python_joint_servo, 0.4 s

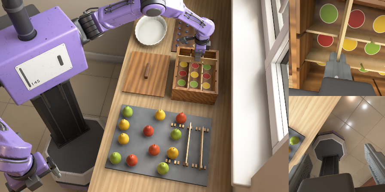R joints 154 4 11 75 21 -97 39, 553 -208 400, 0 0 -100, 0 -100 0, 94. L joints 134 34 -53 87 43 -52 -21, 305 675 105, 0 0 -100, 70 -71 0, 3. Torso joints 811. Base. Camera 929 -111 1205, -45 33 -83, 60 80 -1
right.servo_j([2.690, 0.072, 0.200, 1.306, 0.359, -1.684, 0.686])
right.gripper.move(0.094)
left.servo_j([2.337, 0.590, -0.930, 1.516, 0.750, -0.912, -0.373])
left.gripper.move(0.003)
torso.move(0.811)
base.move(0.000, 0.000, 0.000)

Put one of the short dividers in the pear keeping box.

left.servo_j([2.257, 0.656, -0.855, 1.480, 0.740, -0.838, -0.399])
left.gripper.move(0.000)
